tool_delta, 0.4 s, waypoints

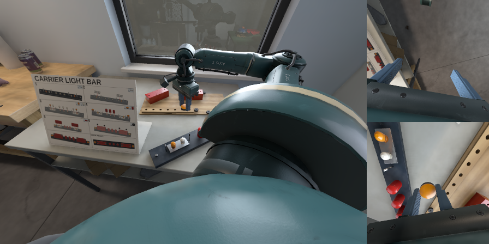R 7 346 440, 0 100 1, -63 0 78, 34. L -498 188 20, 0 100 0, -62 0 -78, 110. Base. Head -52 46. Camera 473, 0 72 70, 100 0 0

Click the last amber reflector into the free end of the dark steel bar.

R640443499500500512492 L500500500 B500500500
